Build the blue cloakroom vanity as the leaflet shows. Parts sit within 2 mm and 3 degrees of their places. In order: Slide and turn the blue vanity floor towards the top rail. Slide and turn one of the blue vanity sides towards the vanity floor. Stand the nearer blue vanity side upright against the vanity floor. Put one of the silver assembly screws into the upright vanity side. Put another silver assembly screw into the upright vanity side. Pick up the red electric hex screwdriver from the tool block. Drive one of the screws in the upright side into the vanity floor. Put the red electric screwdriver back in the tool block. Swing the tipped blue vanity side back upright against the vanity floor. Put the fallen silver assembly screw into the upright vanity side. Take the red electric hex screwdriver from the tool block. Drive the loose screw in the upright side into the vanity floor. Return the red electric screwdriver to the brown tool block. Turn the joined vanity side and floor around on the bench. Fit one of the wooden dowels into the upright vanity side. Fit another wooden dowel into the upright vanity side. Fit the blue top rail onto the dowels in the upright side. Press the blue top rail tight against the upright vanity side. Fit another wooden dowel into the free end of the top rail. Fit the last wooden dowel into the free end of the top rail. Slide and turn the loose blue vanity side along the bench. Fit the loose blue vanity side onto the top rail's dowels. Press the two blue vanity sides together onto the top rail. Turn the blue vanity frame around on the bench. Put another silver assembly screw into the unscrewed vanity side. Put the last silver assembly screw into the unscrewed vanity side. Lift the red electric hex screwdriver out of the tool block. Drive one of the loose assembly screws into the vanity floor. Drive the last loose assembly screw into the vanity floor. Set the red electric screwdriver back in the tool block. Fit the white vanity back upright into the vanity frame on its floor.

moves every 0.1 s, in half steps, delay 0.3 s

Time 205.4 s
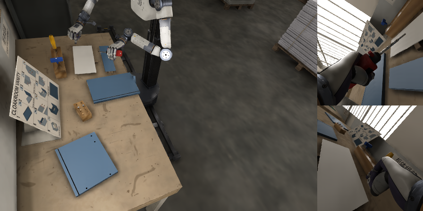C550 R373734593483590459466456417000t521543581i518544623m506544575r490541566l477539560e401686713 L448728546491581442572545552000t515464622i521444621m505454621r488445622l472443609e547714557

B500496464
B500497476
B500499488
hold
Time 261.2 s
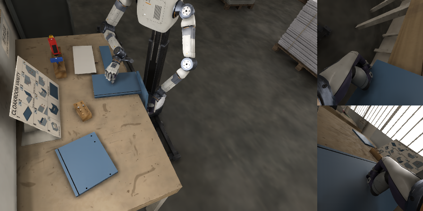C550 R460750503490591461474460412000t521544580i517548624m506544575r490541566l477539560e433715618 L521791473415500448464427558000t521456580i516445626m506456575r490460566l478461560e592705525

Ri500497499 Li502511496
Ri500497499
hold
Ri500498499 L495498503499502498500
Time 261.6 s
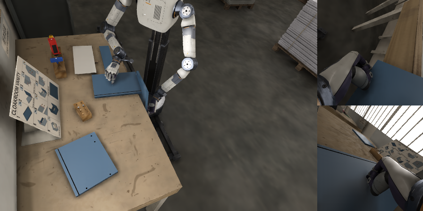C550 R459750502490591461474460412000t521544580i517547624m506544575r490541566l477539560e433715618 L522788471415499447463429560000t521456580i517449625m506456575r490460566l478461560e592705524

L496490500496502498500
L497478495492500498500i501509496
L499468491487498499500
Ri500499499 L500462488485498498500
Ri500500499 L500458488483500499500i501508496
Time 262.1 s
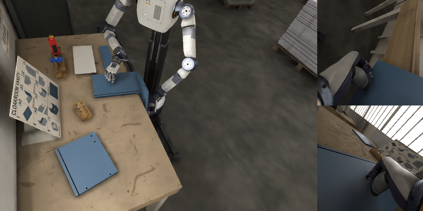C550 R459750502490591461474460412000t521544580i517546624m506544575r490541566l477539560e433715618 L522786471415498447462432562000t521456580i517450625m506456575r490460566l478461560e593704524

L498458489483500499500
Ri500501500 L499458491483500496500
L499456491483500496500
Ri499502500 L497456492485502498500i501508497
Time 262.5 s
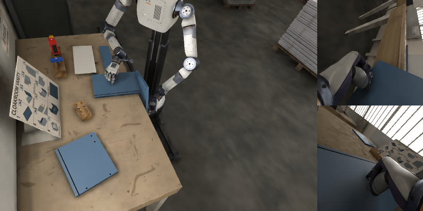C550 R459750502490591461474460412000t521544580i517546624m506544575r490541566l477539560e433715618 L523778468416493446461439569000t521456580i517450625m506456575r490460566l478461560e595702522

Ri499502500 L496458493485502498500
Ri499503500 L497458495483502496500i501507497
Ri499504501 L496458498483500496500i501507497e508486490
L496456498483502496500
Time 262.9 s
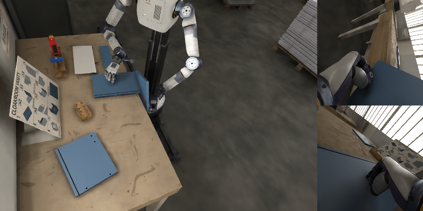C550 R459750503490591461474460412000t521544580i517547624m506544575r490541566l477539560e433715618 L524769465416489447460448575000t521456580i517450625m506456575r490460566l478461560e598699521

Ri499505501 L494456499485502498500
Ri499505501 L496458500485502498500
Ri499506501 L496458500485502498500i501507497
Ri499506501 L494458502485502495500
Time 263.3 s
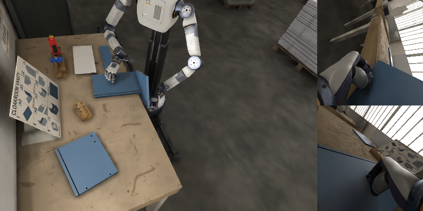C550 R459750503490592461474460412000t521544580i517547624m506544575r490541566l477539560e433715618 L524760464415485449459458581000t521456580i517450625m506456575r490460566l478461560e601696519

Ri499507501 L494464502488502496500i501506497
Ri498507501 L494472502491502496500
Ri498508501 L495484503494502499500
hold
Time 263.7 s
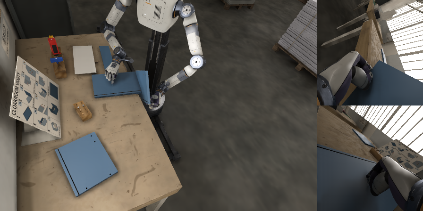C550 R460750503490592461474460412000t521544580i517548625m506544575r490541566l477539560e433715618 L524751464415482451458468585000t521456580i517450625m506456575r490460566l478461560e604693518

Ri498508501 Li501505498
hold
Ri498509502
L494504502500502500500
L495496503497502499500i500504498
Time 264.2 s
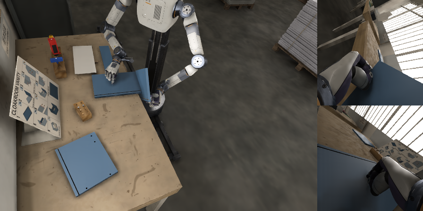C550 R460750503490592461475460412000t521544580i517549625m506544575r490541566l477539560e433715618 L524748464415480452458470586000t521456580i517450625m506456575r490460566l478461560e604692517

L493484504494502499500
Ri498509502 L493470507491502496500
L491460508487502494500
Ri498510502 L490456511485502495500
L490454511485502495500e511482491
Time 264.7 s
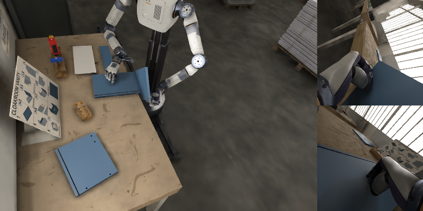C550 R460750503490592461475460412000t521544580i517549625m506544575r490541566l477539560e433715618 L524744465414479453458474587000t521456580i517450625m506456575r490460566l478461560e606691517

L491454513485502495500
Ri498510502 L491454515484504494500
L489454516484504494500
L490456518484502494500
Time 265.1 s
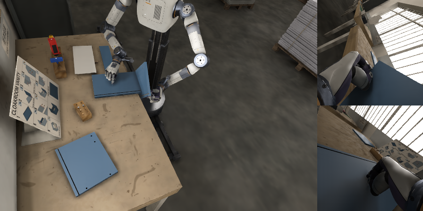C550 R460750503490592461475460412000t521544580i517550625m506544575r490541566l477539560e433715618 L523735467413478456458485589000t521456580i517449625m506456575r490460566l478461560e608688515

Ri498511502 L488456519485502495500
Ri498511502 L490456521487502494500
Ri498511502 L488456522486504492500
Ri498511502 L487456525486504492500
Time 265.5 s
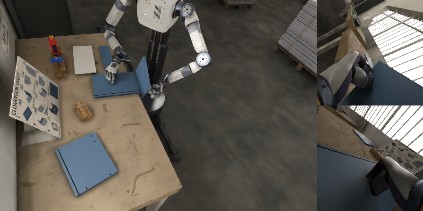C550 R460750503490592461475460412000t521544580i517550625m506544575r490541566l477539560e433715618 L522725470412476459458496591000t521456580i517448626m506456575r490460566l478461560e611684515

Ri498511502 L487460525486502492500i501507497
Ri498511502 L486460526486502492500e507486496
Ri498511502 L485460529486502492500e506486494
Ri498511502 L484460531486502492500
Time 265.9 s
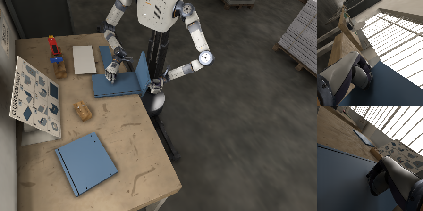C550 R460750503490592461475460412000t521544580i517550625m506544575r490541566l477539560e433715618 L521716475410477462459507591000t521456580i517449625m506456575r490460566l478461560e614681515

Ri498511502 L484462531489502493500
Ri498511502 L484462534487504491500i501507497
Ri498511502 L482462535486502492500
Ri498511502 L482464535486502492500i501507497
